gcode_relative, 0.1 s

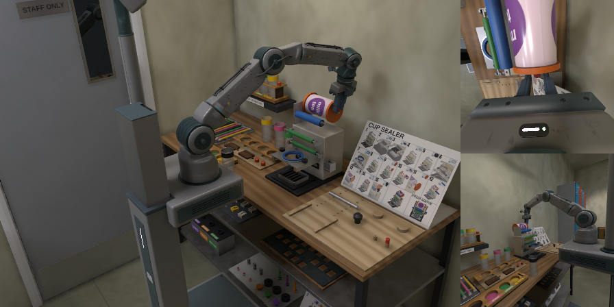R 712 -80 1087, 0 20 -98, 100 0 0, 24. Base. Camera -618 -1255 1785, 49 75 -46, 82 -57 -7

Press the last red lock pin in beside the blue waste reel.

G4 P0
